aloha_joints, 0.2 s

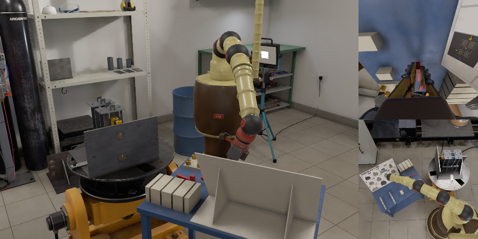R joints -14 74 14 38 -23 67 -51, 784 90 716, -9 -39 -91, 97 -23 0, 13. Torso joints 225. Base. Camera 2057 209 1439, -91 -22 -34, -23 97 -1
[-0.249, 1.286, 0.252, 0.659, -0.399, 1.170, -0.893, 0.10, 0.225, 0.000, 0.000, 0.000]

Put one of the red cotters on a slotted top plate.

[-0.249, 1.281, 0.250, 0.661, -0.400, 1.178, -0.894, 0.00, 0.225, 0.000, 0.000, 0.000]
